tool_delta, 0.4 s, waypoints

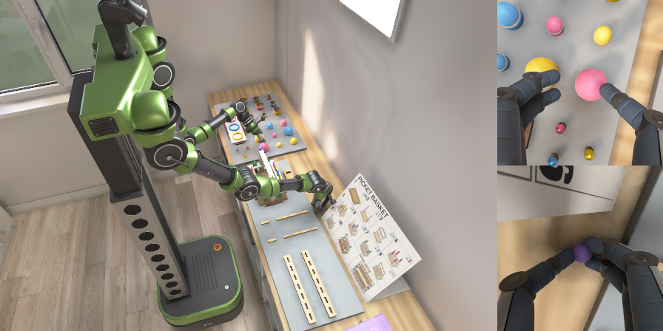R 264 1292 967, -1 100 -1, -84 -2 -55, 9, tips 0 -14 143, 12 13 146, -12 11 146. L -8 1203 1395, 39 87 29, 40 12 -91, 43, tips 0 31 145, 12 -30 146, -12 -29 146. Base. Camera 2070, -5 71 70, 100 7 0

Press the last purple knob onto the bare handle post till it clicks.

R500500486500500500491t500506498i500491496m500493497 L500500500500500500501t500500500i500500500m500500500 B500500500
